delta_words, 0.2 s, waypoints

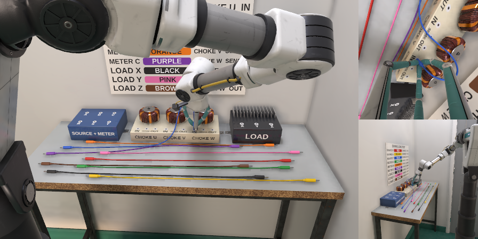R 45 551 911, -2 90 44, 7 -44 90, 5, tips 0 -5 197, 9 10 201, -5 6 198. Base. Camera 616, -2 50 87, 100 3 0

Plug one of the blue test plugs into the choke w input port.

R left 1 down 5 near 2 tipnear 1 close 5t500502499i495496499m504498499 B500500500
